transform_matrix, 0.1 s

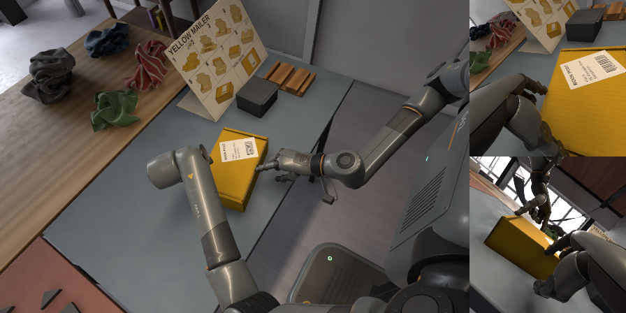R 424 -62 54, 50 11 -86, 84 17 51, 27, tips 21 25 124, 28 94 127, 6 44 75, -13 40 67. L 589 57 76, -29 -13 -95, -76 63 15, 71, tips 17 13 122, 29 -105 124, 6 -43 75, -13 -41 67. Base. Camera 230 311 794, 37 -41 -83, -83 -55 -10
right matrix: -0.205 0.841 0.500 0.424 0.979 0.175 0.108 -0.062 0.003 0.512 -0.859 0.054; gripper: 0.027; thumb: 0.021 0.025 0.124; index: 0.028 0.094 0.127; middle: 0.006 0.044 0.075; ring: -0.013 0.040 0.067
left matrix: -0.582 -0.760 -0.291 0.589 -0.764 0.633 -0.125 0.057 0.279 0.149 -0.949 0.076; gripper: 0.071; thumb: 0.017 0.013 0.122; index: 0.029 -0.105 0.124; middle: 0.006 -0.043 0.075; ring: -0.013 -0.041 0.067
base: 0.000 0.000 0.000

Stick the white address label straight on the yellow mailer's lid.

right matrix: -0.206 0.828 0.522 0.429 0.979 0.175 0.109 -0.061 -0.001 0.533 -0.846 0.049; gripper: 0.031; index: 0.028 0.102 0.125
left matrix: -0.590 -0.753 -0.291 0.586 -0.755 0.642 -0.131 0.056 0.286 0.143 -0.948 0.071; gripper: 0.056; thumb: 0.017 0.008 0.123; index: 0.029 -0.103 0.124
